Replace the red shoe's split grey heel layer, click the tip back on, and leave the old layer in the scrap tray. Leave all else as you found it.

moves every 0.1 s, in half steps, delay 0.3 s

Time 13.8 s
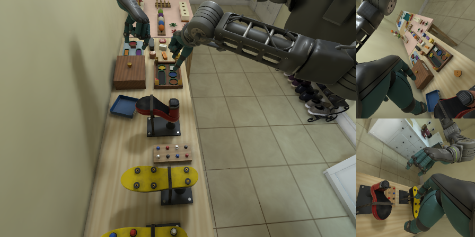C554 R466597402480592466586500449039t515509624i516584625m506543574r490540567e526569471 L501606387461592497507500400039t515490625i516416626m506457575r490460566e599562325

R500550500e502544501 L500550500e501548498
R500538500e499536502 L500538500e500536500
R500536500e499538502 L500536500e500536500
R500546500e500546500 L500546500e500544500
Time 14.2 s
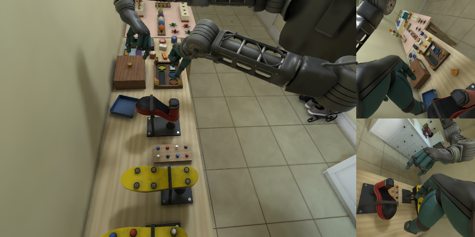C554 R466608402480592466586500449039t515509624i516584625m506543574r490540567e526579471 L501617387461592497507500400039t515490625i516416626m506457575r490460566e599572325

R502548501e500546500 L502548501e500546500
R500538500e500538500 L500540500e500540500
R500532500e500534500 L500534500e499536497
R500534500e500536500 L500534500e500536500
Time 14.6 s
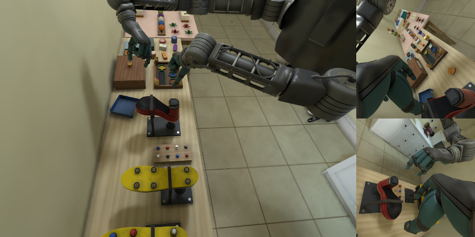C554 R466618402480592466586500449039t515509624i516584625m506543574r490540567e526588471 L501627387461592497507500400039t515490625i516416626m506457575r490460566e599581325

R500534500e500534500 L500532500e500532500
R500538500e500538500 L500538500e500536500
R500540500e500540500 L500540500e498542499
R500536500e500536500 L500536500e500536500
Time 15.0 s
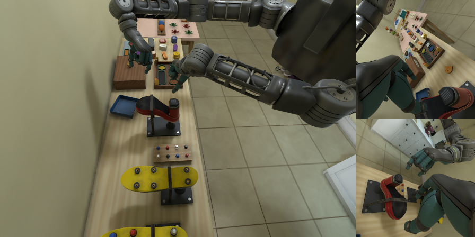C554 R466624402480592466586500449039t515509624i516584625m506543574r490540567e526595471 L501633387461592497507500400039t515490625i516416626m506457575r490460566e599588325

R501538498e500538500 L500538500e500538500
R498538499e500540500 L498538499e500540500
R500538500e500542500 L500538500e500540500
R500530500e499538497 L500530500e500536500
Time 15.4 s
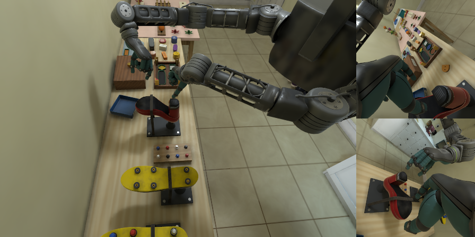C554 R466632402480592466586500449039t515509624i516584625m506543574r490540567e526603471 L501641387461592497507500400039t515490625i516416626m506457575r490460566e599596325

R500518500e501528498 L500518500
Re499510497 L500506500
R500502500
hold
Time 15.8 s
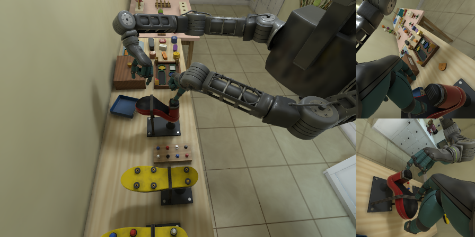C554 R466638402480592466586500449039t515509624i516584625m506543574r490540567e526611471 L501648387461592497507500400039t515490625i516416626m506457575r490460566e599604325

hold
hold
L498512493
L498524489500498500500t500497500i500503500
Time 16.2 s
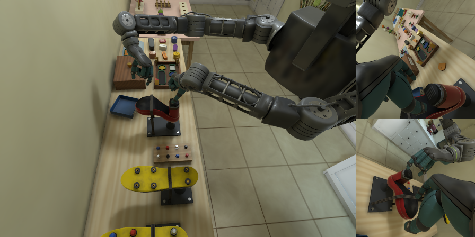C554 R466638402480592466586500449039t515509624i516584625m506543574r490540567e526611471 L501648387461592497507500400039t515490625i516416626m506457575r490460566e599604325

L498532489t500489499i500509499m500500499r500500499
L500532494500498500500t500497500i500503500m500500499
L499532497t501486498i501512498m500500498r500500498
L500526500t500504500i500497500m500500501r500500501
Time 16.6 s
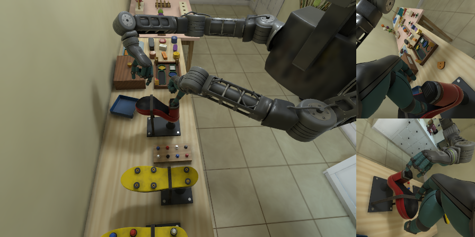C554 R466638402480592466586500449039t515509624i516584625m506543574r490540567e526611471 L501652385461592497508500400031t515485624i516422625m506457574r490460566e599606324

L500516500i499496500m500500501r500500501
Lt500507501i499493501
hold
Lt500494500i500505500
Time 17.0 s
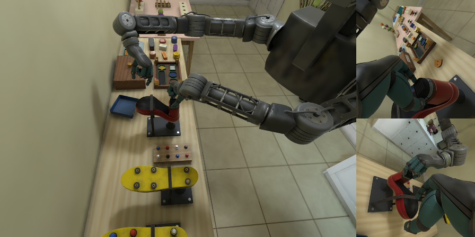C554 R466638402480592466586500449039t515509624i516584625m506543574r490540567e526611471 L501657385461592497508500400030t515484624i516422625m506457574r490460566e599609324

Li500505500
Li500505500
Lt500496500i500505500
Lt500497500i500506500
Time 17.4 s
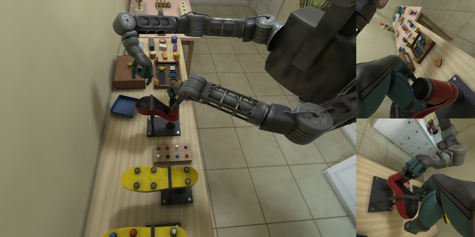C554 R466638402480592466586500449039t515509624i516584625m506543574r490540567e526611471 L501657385461592497508500400028t515483624i515423626m506457574r490460566e599609324

Lt500501500i500506500
Lt500493499i501508499r500500499
Lt502476494i503524493m500500497r500500497
Lt504460485i506537484
Lt504457482i506541480m500500497r500500497
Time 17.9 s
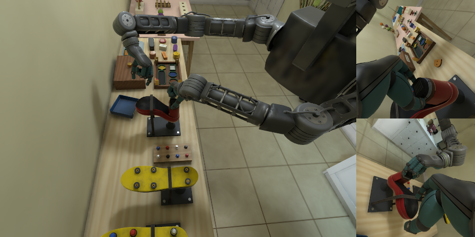C554 R466638402480592466586500449039t515509624i516584625m506543574r490540567e526611471 L501657385461592497508500400024t515481624i515427626m506457574r490460566e599609324

L500500500t505456481i508542480m500500497r500500497
Li508542480m500500497r500500497
Lt505457482m500500497r500500497
Lm500500497r500500497
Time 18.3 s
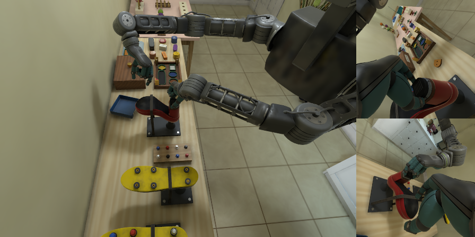C554 R466638402480592466586500449039t515509624i516584625m506543574r490540567e526611471 L501657385461592497508500400021t515478624i515428625m506457571r490460562e599609324

hold
Lm500500497r500499497
L499496502
L499490502m500500497
L499486502m500499498r499499499
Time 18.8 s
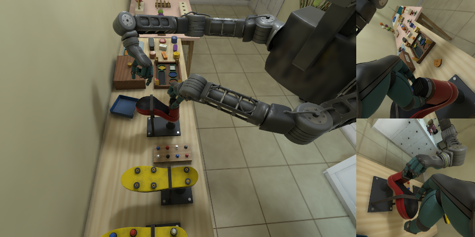C554 R466638402480592466586500449039t515509624i516584625m506543574r490540567e526611471 L501657385461592497508500400021t515478624i515428625m506456567r490459558e599609324

L499482502
L500486500
L501488498
L501488498
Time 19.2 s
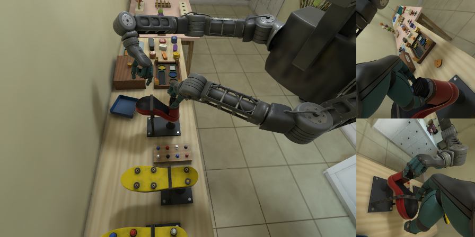C554 R466638402480592466586500449039t515509624i516584625m506543574r490540567e526611471 L501655385461592497508500400021t515478624i515428625m506456563r490458556e599608325

L500484500
L500478500
R503500499 L501474498e501480496
R515504495500494500500 L501476481
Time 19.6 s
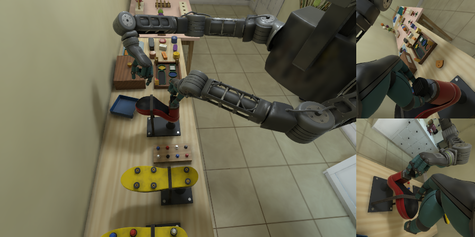C554 R466638402480592466586500449039t515509624i516584625m506543574r490540567e526611471 L501652385461592497508500400021t515478624i515428625m506456563r489458556e599607324

R529508489503486499500 L499476461
R551510482503476499500 L499466438
R566512475503470499500 L497454420
R576514472503466499500 L497456408
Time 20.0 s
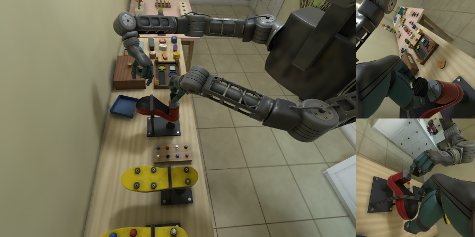C554 R468639401481592466587500451039t515509624i516584625m506543574r490540567e526612472 L501647383461592497508500400021t515478624i515428625m506456563r489458556e600603322

R580514472503464499500e502508505 L498468401e515486469
R580514472501462498500 L496488399e516494474
R578516473500464500500 L497504403e515506478
R576520472498464499500 L498508423e507508486
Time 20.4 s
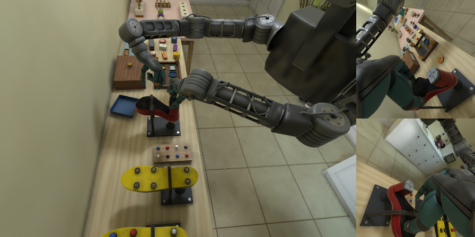C554 R482642396489593465596500471039t515509624i516584625m506543574r490540567e527615473 L500639366461592497508500400021t515478624i515428625m506456563r489458556e603601316

R570522477498468499500 L499502444e507502492
R549528482499474497500 L498500471e501496498
R529528489499482497500 Le500500500
R513512494498490499500
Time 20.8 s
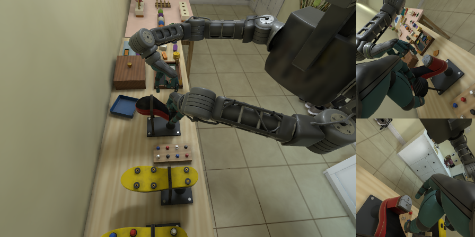C554 R499645390498593463600500497039t515509624i516584625m506543574r490540567e527617472 L500638348461592497508500400021t515478624i515428625m506456563r489458556e605601313

R504508499
hold
hold
R498510499 Lt504460484i507541483m500499499r500499500
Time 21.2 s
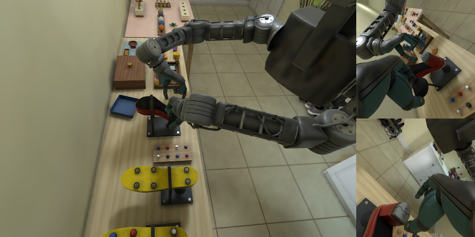C554 R504649388503592462600500508039t515509624i516584625m506543574r490540567e527619471 L500639345461592497508500400021t515478624i515428625m506456563r489458556e605601313

R497522497t500501500i500499500 Lt502467489i505534488r500499499
R498530495t500505500i500495500m500500499r500500499 Lt501474492i504528491
R499530497t500504500i500497500m500500499 Lt501478494i502524493
R500528500t500504500i500496500 Lt504481495i499521494
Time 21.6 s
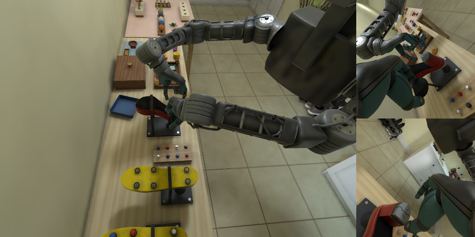C554 R504651388503592462600500508039t515509624i516584625m506543574r490540567e527620471 L500639345461592497508500400022t515478624i515428625m506455563r489457556e605601313

R500524500t500501500i499500500m500500501 Lt504483496i502519495
R500514500m500500501 Lt503484497i503517496
R500506500t500499500 Lt501485497i502516497
Ri500501500 Lt501486497i502515497
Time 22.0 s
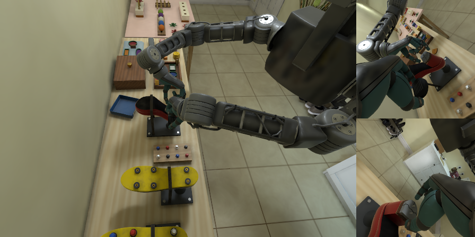C554 R504657387503592462600500508033t515513624i516580625m506543574r490540566e528622471 L500639345461592497508500400023t514479624i515428625m506455562r489457555e605601313

Rt500505500i500495500 Li501514497
Rt500505500 Lt501486498
Rt500505500i500495500 Lt501487498i502513497
Rt500504500i500495500
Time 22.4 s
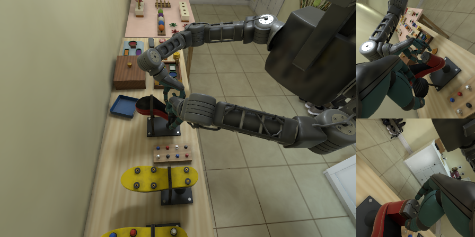C554 R504658387503592462600500508034t515513624i515580625m506543575r490540566e528622471 L500639345461592497508500400023t515480624i515428626m506455562r489457555e605601313

Rt500504500i500495500
Rt500499500i500495500
Rt500503499i501497499m500500499
Rt500508499i501493499m500500498r500500498 Li501512498
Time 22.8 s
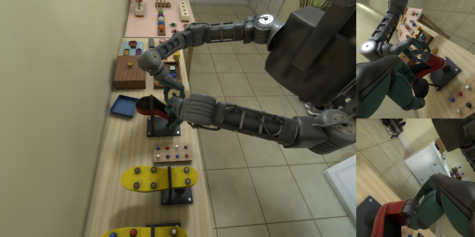C554 R504658387503592462600500508026t515518625i515574625m506543575r490540566e528622471 L500639345461592497508500400024t515480624i515428625m506455562r489457555e605601313

Rt501513498i501490498m500500497r500500497
Rm500500497
Rt501512498i501488498m500500497r500500497
Rm500500497r500500497
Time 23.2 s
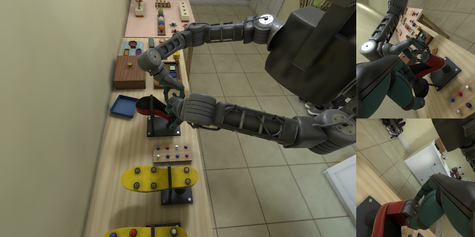C554 R504658387503592462600500508024t515519624i515573625m506543573r490540565e528622471 L500639345461592497508500400024t515480624i515428626m506455562r489457555e605601313

Rm500500497
Rm500500497r500501497
hold
R500492500m500500497r500501497
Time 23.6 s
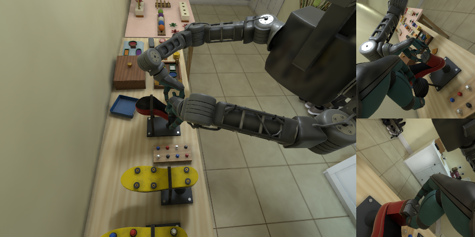C554 R504658387503592462600500508024t515519624i515573625m506543568r490540560e528622471 L500639345461592497508500400024t515480624i515428626m506455562r489457555e605601313

R500478500
R500466500502502501500m500500497r500501498
R499464502503506499500
R495466509503514497500
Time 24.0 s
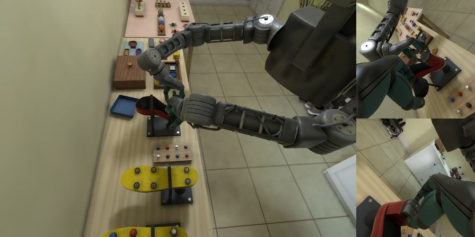C554 R504656387503592462600500508024t515519624i515573625m506544565r490541557e528622471 L500639345461592497508500400024t515480624i515428626m506455562r489457555e605601313

R489468519506524494500m500501499r500501499
R483470528509530493500
R479478535510534491500
R475486540511536493500e507486539
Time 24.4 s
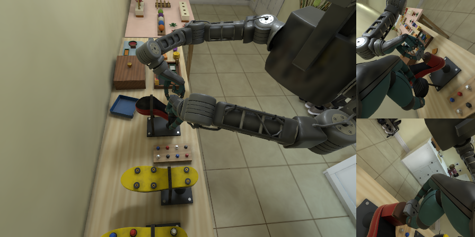C554 R503648390501594465600497495024t515519624i515573625m506544563r490543556e527619473 L500639345461592497508500400024t515480624i515428626m506455562r489457555e605601313

R472492541511536493500e510486542
R470496540508536495500
R467502537508536495500
R466506535510536497500
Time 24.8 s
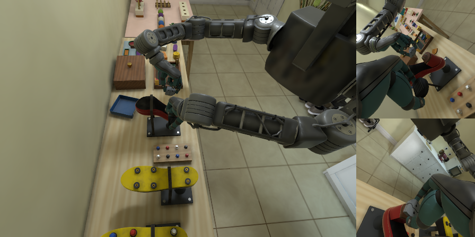C554 R498646397498596472596494473024t515519624i515573625m506544563r490543555e529617480 L500639345461592497508500400024t515480624i515428626m506455562r489457555e605601313

R464508534510536497500
R462510533508536496500
R463514531507536498500
R463516527507536498500
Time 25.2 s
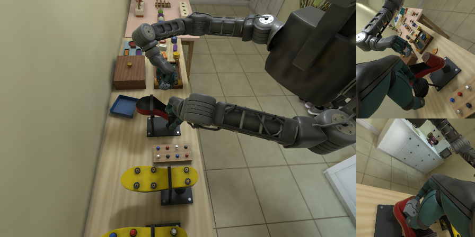C554 R491647405495598479585493448024t515519624i515573625m506544563r490543555e531616486 L500639345461592497508500400024t515480624i515428626m506455562r489457555e605601313

R461518524506536500500
R458518523508538501500
R458520521508538501500
R460524517506536502500e504494512
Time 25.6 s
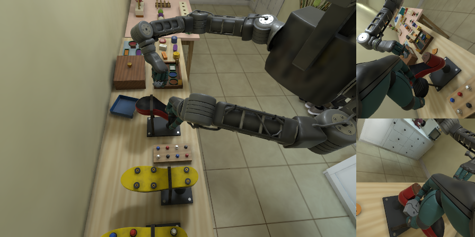C554 R483650411492599485569495428024t515519624i515573625m506544563r490543555e533616491 L500639345461592497508500400024t515480624i515428626m506455562r489457555e605601313

R460526515506536502500
R458524515505538504500
R460526511505538504500
R461528509505536504500
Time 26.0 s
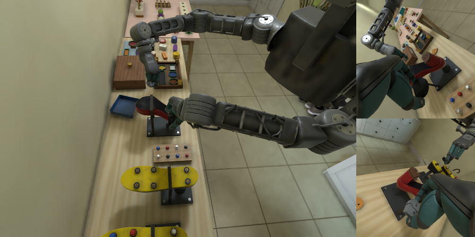C554 R474655416488599493547500412024t515519624i515573625m506544563r490543555e534615493 L500639345461592497508500400024t515480624i515428626m506455562r489457555e605601313

R459528507504536506500
R459528507504536506500
R460528505504538506500
R461530503504538508500
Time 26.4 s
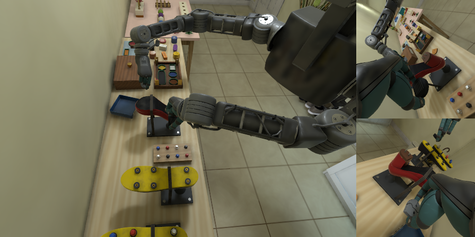C554 R466660418485599500522504402024t515519624i515573625m506544563r490543555e534616494 L500639345461592497508500400024t515480624i515428626m506455562r489457555e605601313

R460532500503536510500
R460532498503536510500
R461532496503536510500
R463532495503536510500
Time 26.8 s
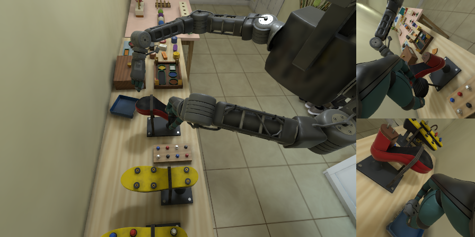C554 R457667419481598508494507400024t515519624i515573625m506544563r490543555e534617493 L500639345461592497508500400024t515480624i515428626m506455562r489457555e605601313

R463534495503536510500e493502485
R462534493502536511500
R463532491502536513500
R465534491502536513500
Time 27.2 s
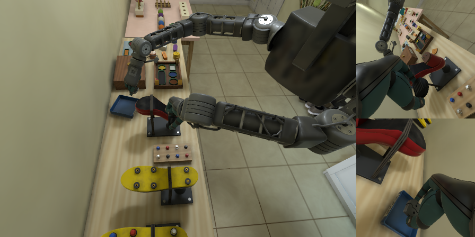C554 R449674419479596515468508406024t515519624i515573625m506544563r490543555e533618491 L500639345461592497508500400024t515480624i515428626m506455562r489457555e605601313

R465536490500534513500
R468538488500534513500
R471538487502534513500
R478536490500528513500
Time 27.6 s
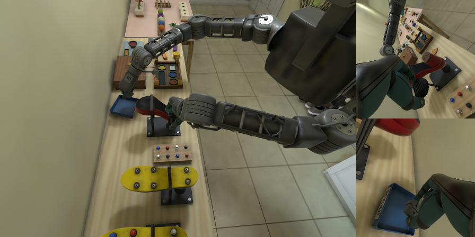C554 R441681417475594522444505417024t515519624i515573625m506544563r490543555e531621485 L500639345461592497508500400024t515480624i515428626m506455562r489457555e605601313

R488534493499516508500
R494526500501508504500
hold
hold
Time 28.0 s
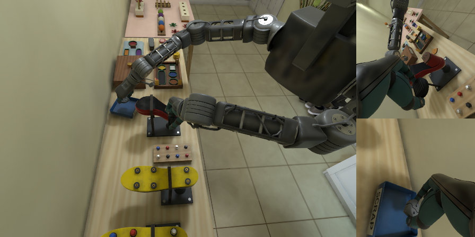C554 R436688415473592527429500429024t515519624i515573625m506544563r490543555e530625479 L500639345461592497508500400024t515480624i515428626m506455562r489457555e605601313

hold
hold
R490512503
R481528506
R483542505
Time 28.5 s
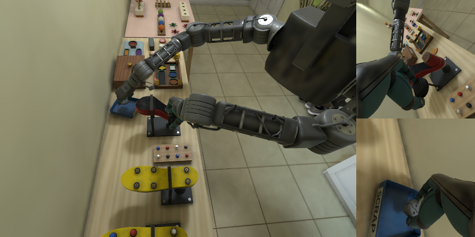C554 R436690415473592528428500430024t515519624i515573625m506544563r490543555e530625479 L500639345461592497508500400024t515480624i515428626m506455562r489457555e605601313

R494546500
R500542500
R502532501t500509499i501491499
R500516500t500503500i500497500
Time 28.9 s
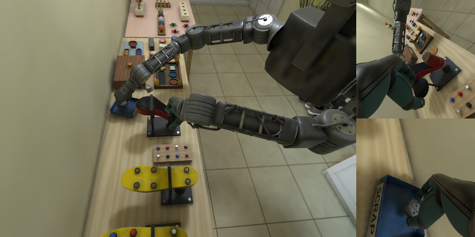C554 R433697416473592528428500430024t515519624i515573625m506544563r490543555e530629474 L500639345461592497508500400024t515480624i515428626m506455562r489457555e605601313

Rt500499500i500501500
Rt500497500i500503500
Rt500495500i500505500
Rt500492500i500509500m500499505r500498504
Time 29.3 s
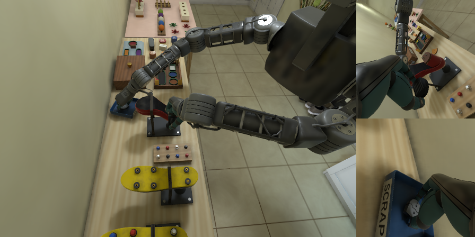C554 R433701416472592528428500430026t515518625i515573626m506544563r490543555e530630473 L500639345461592497508500400024t515480624i515428626m506455562r489457555e605601313

Rt501492500i501509500m500500506r500499505
Rt501493500i501508500m500501507r500500506
Ri501505499m500500506r500499506
Rm500499505r500499505
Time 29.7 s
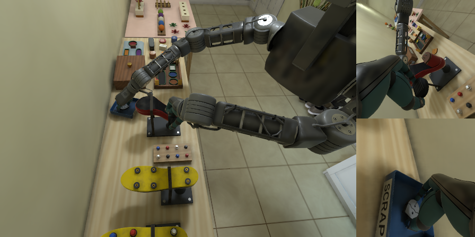C554 R433701416472592528428500430036t515511624i515581626m506544567r490542559e530630473 L500639345461592497508500400024t515480624i515428626m506455562r489457555e605601313

Rt500504500i500498500r500498504
Rt500510499i500492500m500499500r500499501
Rt501514499i500487500m500500497r500500497
Rt501513499i501488499r500500497
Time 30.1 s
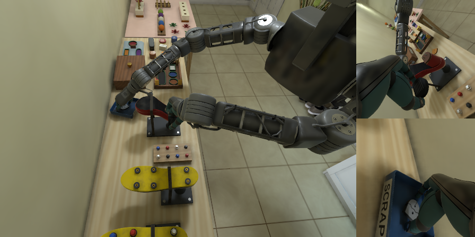C554 R433701416473592528428500430041t515508624i515585625m506543573r490541565e530630473 L500639345461592497508500400024t515480624i515428626m506455562r489457555e605601313

Rt501506500m500500497r500500497
Rt500502500i500498500m500500497r500500497
Rt500498501i499502501m500500497
Rm500501500r500501500
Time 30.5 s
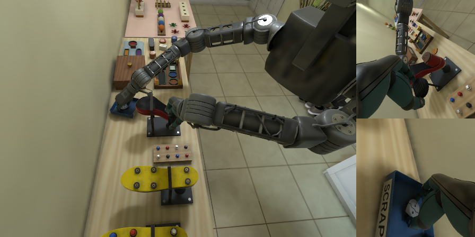C554 R433701416472592528428500430024t515520624i516575625m506543570r490540563e531630473 L500639345461592497508500400024t515480624i515428626m506455562r489457555e605601313

Rm500500502r500500502
Rt500494500i500505500m500500503r500500503
R500496500m500500503
R500480500t501495500r500500502e497484508
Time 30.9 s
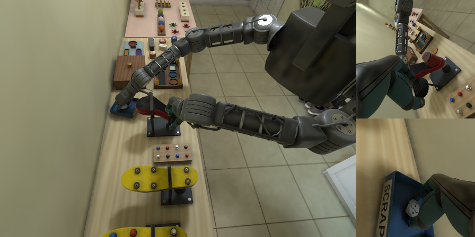C554 R433701416472592528428500430026t514518625i515576626m506544569r490541561e530630473 L500639345461592497508500400024t515480624i515428626m506455562r489457555e605601313

R500460500t501499500i501500500m500500503r500500503
R499446502t500498500i500501500
R509442503i500501500m500500502
R534444506t500499500
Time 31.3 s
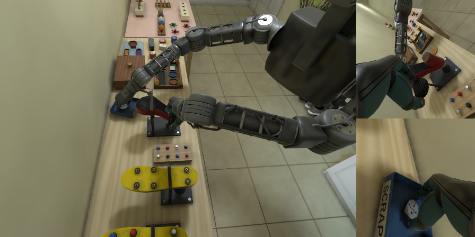C554 R433697416472592528429500430034t515513625i515581625m506544572r490540564e530628474 L500639345461592497508500400024t515480624i515428626m506455562r489457555e605601313

R562452512500498500500
R583470517
R593488519499498497500
R598498518
